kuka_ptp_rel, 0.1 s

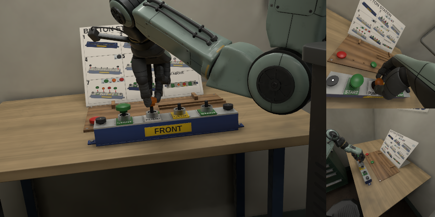R joints -41 2 116 -35 -101 56, 489 207 97, 0 0 -100, 89 -46 0, 19, tips 20 37 148, 31 75 150, 7 76 150, -13 52 68. Torso joints 746. Base. Camera -371 326 331, 94 -16 -29, -19 -98 -7

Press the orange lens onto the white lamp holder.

PTP_REL {A1 -0.05, A2 -0.21, A3 -0.05, A4 0.02, A5 0.19, A6 0.19}
GRIP(4.2)
